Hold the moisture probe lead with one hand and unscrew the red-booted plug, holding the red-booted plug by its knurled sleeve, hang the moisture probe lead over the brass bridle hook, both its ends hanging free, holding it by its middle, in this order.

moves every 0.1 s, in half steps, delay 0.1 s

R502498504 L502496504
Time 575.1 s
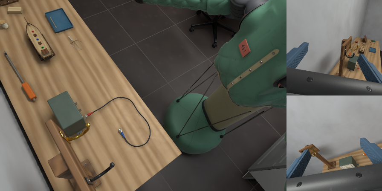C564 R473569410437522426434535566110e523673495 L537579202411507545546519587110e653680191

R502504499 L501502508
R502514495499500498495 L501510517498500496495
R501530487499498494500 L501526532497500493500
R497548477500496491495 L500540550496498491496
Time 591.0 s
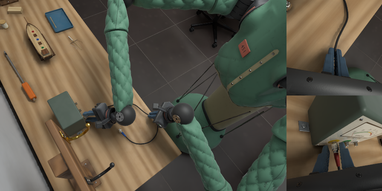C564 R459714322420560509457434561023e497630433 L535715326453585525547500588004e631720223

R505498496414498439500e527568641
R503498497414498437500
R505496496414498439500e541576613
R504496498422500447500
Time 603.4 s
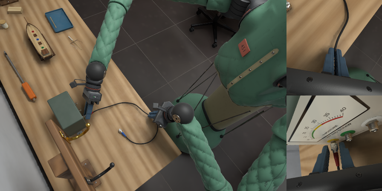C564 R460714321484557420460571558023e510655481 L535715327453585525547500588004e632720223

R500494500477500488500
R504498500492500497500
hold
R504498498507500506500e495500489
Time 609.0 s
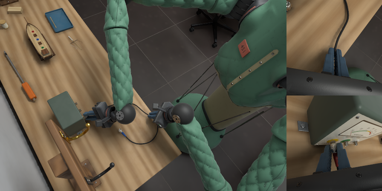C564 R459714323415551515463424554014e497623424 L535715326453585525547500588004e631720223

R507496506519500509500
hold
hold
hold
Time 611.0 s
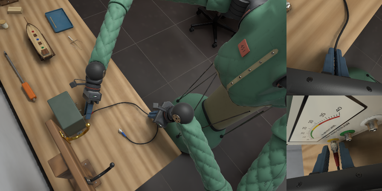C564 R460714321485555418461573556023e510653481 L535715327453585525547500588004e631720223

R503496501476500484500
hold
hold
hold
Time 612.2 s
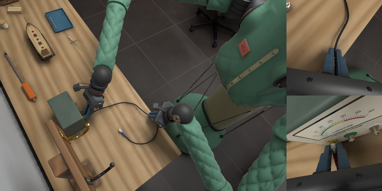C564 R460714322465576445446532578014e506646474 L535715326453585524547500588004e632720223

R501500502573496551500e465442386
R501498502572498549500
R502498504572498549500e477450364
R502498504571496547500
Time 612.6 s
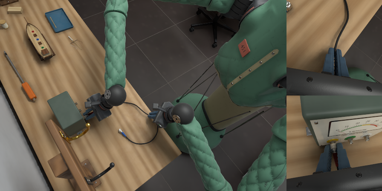C564 R459714322434575488447466578014e498633452 L535715326453585525547500588004e631720223

R502496504571498547500e494460356
R502496504565498544500e503454357
R501496502552498534510 Le498496501
R501496502530498519509
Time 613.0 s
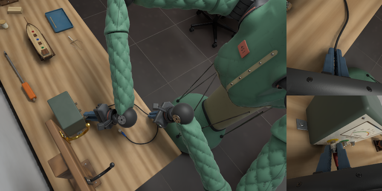C564 R459714323413546519467418548014e497622422 L535715326453585525547500588004e631721223

R501496502512498508500
R502498504503500501500
hold
R502498499484500489500
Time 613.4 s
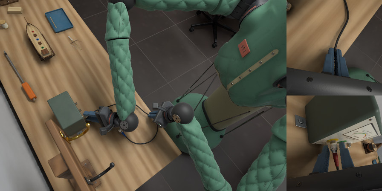C564 R459714323411538523472412540023e498620414 L535715327453585525547500588004e631720223

R502500499462500473500
R502502504442500458500
R503500503425500448500e499544647
R504498500415498441500
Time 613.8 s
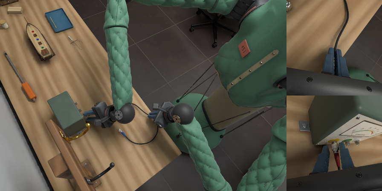C564 R459714322422563507455438564023e497623428 L535715326453585525547500588004e631720223

R504498498412498438500e520564655
R503500497414498439500
R504496494414498439500e537582624
R504496498421500445500
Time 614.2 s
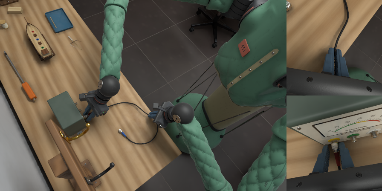C564 R460715321456580459443511581023e500635461 L535715326453585525547500588004e632720223

R503494501432500454500e531558570
R504494498441498460500
R501492497447500464500e529574535
R502494499453502468500e535600526
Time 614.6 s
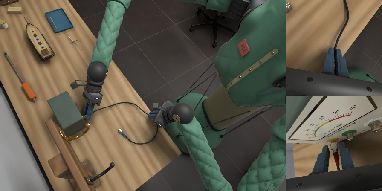C564 R461714321481562423456565563023e507648479 L535715327453585524547500588004e631720223

R502496499459500472477
R502496499473500483500
R503498501
hold
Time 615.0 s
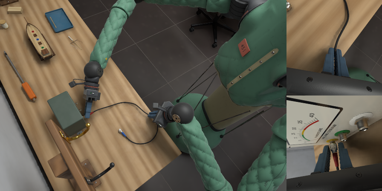C564 R460714321490544411469584545015e514665484 L535715327453585524547500588004e631720223

R502496499501500502500
R504496500514500511500e485476487
R503498501529500522500
R504498500539500529500
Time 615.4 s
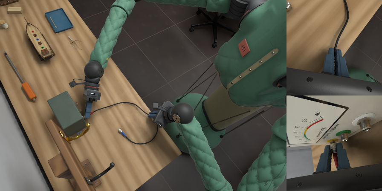C564 R460714321487550415464578551014e513662484 L535715327453585524547500588004e631720223

R503500503545498533500
R503498503548498536500
R503500503555498541500
R503500503564498546500e466452417
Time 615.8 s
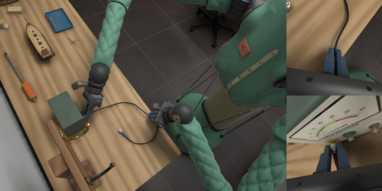C564 R460714321471572437449544574014e507648477 L535715326453585525547500588004e631720223

R503498503569498548500
R503498503572498549500e465438386
R504496505569496548500
R504496505572496549500e478446365
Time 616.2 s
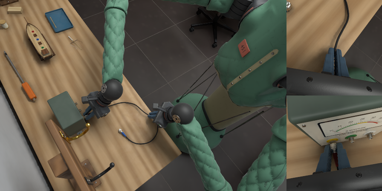C564 R460715322441578478445481581014e500636458 L535715326453585525547500588004e631720223

R502494505574498548500
R504494505571498547500
R504494505562498543500
R506494504549500533500e505488397
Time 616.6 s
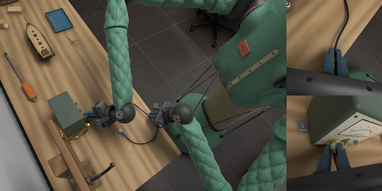C564 R459714323416552514462425555014e497625430 L535715326453585525547500588004e631720223

R506494504530500519500
hold
hold
R503496503500500500510
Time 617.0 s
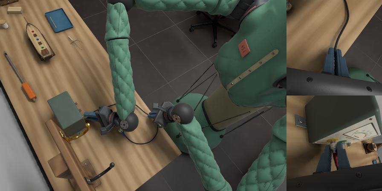C564 R459714323411539522472413540014e497622416 L535715327453585525547500588004e631720223

R503496501497500497509
R502498499478500485500
R502500499459500470500
R501502502436500454500e497536622
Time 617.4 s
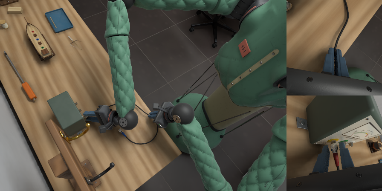C564 R459714323414547518466420549023e497623419 L536715326453585525547500588004e631720223

R503502501420500443500
R503500501414500439500e515560653
R505500498414498439500
R505498496413498440500e534578633
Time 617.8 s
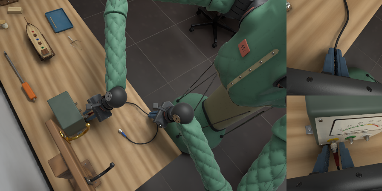C564 R460715322441578480444478580023e498632449 L535715327453585524547500588004e631720223

R505498496412500438500
R503494497426500450500e535564585
R502496499438498457500
R504494498444498461500
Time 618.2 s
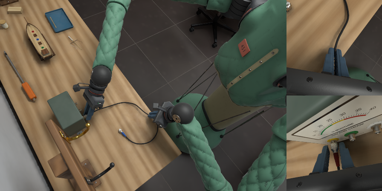C564 R461714321472571435449546573023e506646474 L535715327453585524547500588004e632720223

R504494498450500465500
R504496498457500471500
R502496499463500475477
R501496502476500484500
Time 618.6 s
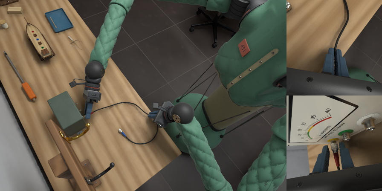C564 R461714321487550414464578551023e511656482 L535715327453585524547500588004e631720223

R503498501489500494500
hold
R504496498501500502500
R504498498516500511500e482468484
